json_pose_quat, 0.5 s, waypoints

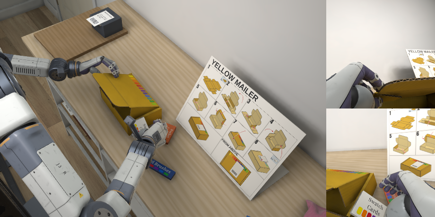R 442 -201 953, 4 72 -69, 100 -6 0, 76, tips 15 2 124, 21 93 126, 4 92 125, -13 92 122, -27 91 109. L 481 64 986, 47 -73 -49, -77 -7 -64, 0, tips 3 -40 122, 22 -50 123, 9 -54 125, -13 -61 122, -27 -52 110. Base. Camera 72 -798 1907, 38 51 -77, 80 -60 0
{"right": {"position": [0.442, -0.201, 0.953], "rotation": [0.271, -0.668, -0.631, -0.286], "gripper": 0.076, "thumb": [0.015, 0.002, 0.124], "index": [0.021, 0.093, 0.126], "middle": [0.004, 0.092, 0.125], "ring": [-0.013, 0.092, 0.122], "little": [-0.027, 0.091, 0.109]}, "left": {"position": [0.481, 0.064, 0.986], "rotation": [0.044, 0.532, -0.681, 0.502], "gripper": 0.000, "thumb": [0.003, -0.040, 0.122], "index": [0.022, -0.050, 0.123], "middle": [0.009, -0.054, 0.125], "ring": [-0.013, -0.061, 0.122], "little": [-0.027, -0.052, 0.110]}, "base": [0.000, 0.000, 0.000]}

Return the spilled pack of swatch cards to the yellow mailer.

{"right": {"position": [0.444, -0.165, 0.919], "rotation": [0.270, -0.668, -0.631, -0.286], "gripper": 0.061, "thumb": [0.015, 0.010, 0.124], "index": [0.021, 0.085, 0.126], "middle": [0.004, 0.082, 0.125], "ring": [-0.013, 0.083, 0.122], "little": [-0.028, 0.081, 0.109]}, "left": {"position": [0.481, 0.065, 0.984], "rotation": [0.046, 0.534, -0.681, 0.498], "thumb": [0.015, -0.074, 0.104], "index": [0.020, -0.039, 0.118], "middle": [0.005, -0.042, 0.118], "ring": [-0.012, -0.054, 0.119], "little": [-0.027, -0.053, 0.110]}}
